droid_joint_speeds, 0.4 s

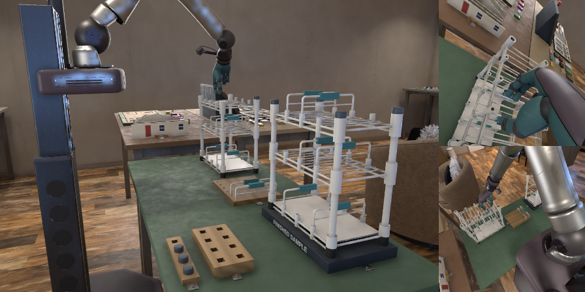R joints -1 45 2 91 -131 -48 65, 558 136 373, 2 -1 -100, 14 99 -1, 33, tips 15 23 124, 23 71 125, 6 71 125, -10 40 65, -21 39 59. Torso joints 887. Base. Camera 83 -1282 481, 31 92 -23, 95 -32 -1

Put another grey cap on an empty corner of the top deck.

[0.47, -0.10, 0.05, 0.62, 0.43, 0.28, -0.62, 0.63, 0.000, 0.000, 0.000, -0.001, 0.003, 0.002, 0.000, 0.002, 0.001, 0.000, 0.000, 0.005, 0.000, 0.003, 0.002, 0.000, 0.000, 0.000, 0.000]
